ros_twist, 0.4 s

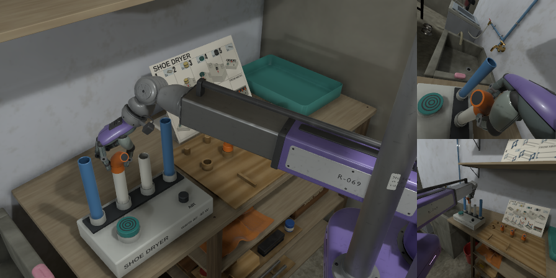R 161 767 232, -2 -1 -100, -37 93 0, 28, tips 15 23 122, 24 66 123, 6 66 123, -8 28 65, -17 31 57. Base. Camera -578 339 918, 78 19 -60, 23 -97 0

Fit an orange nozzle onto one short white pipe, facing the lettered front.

twist: {linear: {x: 0.000, y: 0.001, z: 0.000}, angular: {x: 0.00, y: 0.00, z: 0.00}}
gripper: {position: 0.030}
thumb: {thumb_x: -0.003, thumb_y: -0.048, thumb_z: 0.013}
index: {index_x: 0.004, index_y: 0.029, index_z: 0.005}
middle: {middle_x: 0.001, middle_y: 0.026, middle_z: 0.008}
ring: {ring_x: 0.000, ring_y: 0.000, ring_z: 0.000}
little: {little_x: 0.000, little_y: 0.000, little_z: 0.000}
cmd_vel: {linear: {x: 0.000, y: 0.000}, angular: {z: 0.000}}
